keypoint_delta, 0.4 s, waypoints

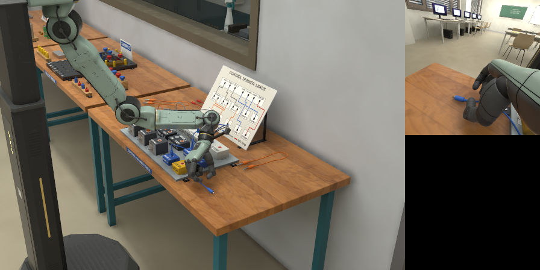R 17 1041 1704, 24 88 -41, -76 -9 -65, 13, tips 22 34 129, 23 79 130, 8 53 90, -13 48 80. Base. Camera 1078, 0 44 90, 100 -1 0

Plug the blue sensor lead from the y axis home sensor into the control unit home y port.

R514525482499499499506500505t501503499i501496499m500499499r500500499 B500500500
